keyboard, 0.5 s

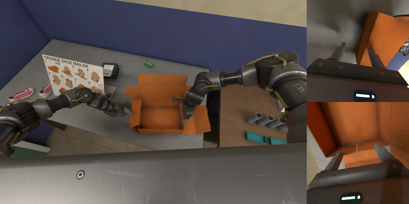R 180 741 332, -10 99 0, 2 0 100, 98. L -170 757 333, 62 79 -1, 79 -62 -1, 70. Base. Camera 842, 0 87 49, 100 0 0

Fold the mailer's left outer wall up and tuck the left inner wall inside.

L> d37 r4
